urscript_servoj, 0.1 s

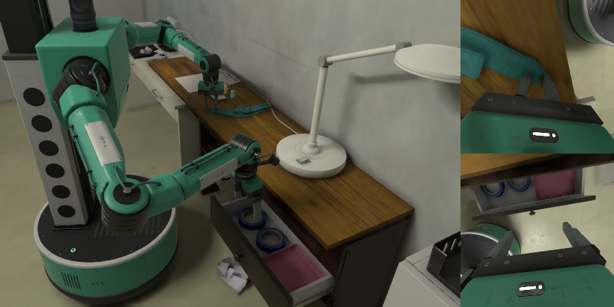R joints 49 62 -58 108 70 -85 18, 539 -358 304, 8 4 -100, 40 -92 0, 106. L joints 62 66 -79 122 72 -83 -43, 457 314 305, 1 0 -100, -99 15 -1, 28. Torso joints 372. Camera 401 -1255 1080, 8 83 -55, 100 -8 2
servoj([0.8537, 1.0820, -1.0171, 1.8929, 1.2159, -1.4902, 0.3073]) # right
rq_move(9) # right
servoj([1.0883, 1.1522, -1.3853, 2.1321, 1.2550, -1.4496, -0.7454]) # left
rq_move(190) # left
set_torso([0.372])

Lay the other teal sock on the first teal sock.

servoj([0.8540, 1.0810, -1.0173, 1.8916, 1.2159, -1.4908, 0.3070]) # right
servoj([1.0844, 1.1517, -1.3878, 2.1283, 1.2517, -1.4448, -0.7474]) # left
rq_move(189) # left
